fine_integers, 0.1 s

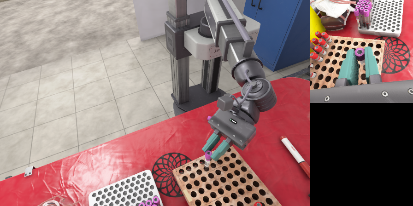R 633 -373 129, 31 -86 -40, -94 -34 0, 15. Camera 817 -530 561, -67 14 -72, 34 93 -13
63277,-37297,12928,18089,-12627,11767,1456

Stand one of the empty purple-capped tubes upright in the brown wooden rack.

63295,-37318,9914,18178,-12704,11686,21
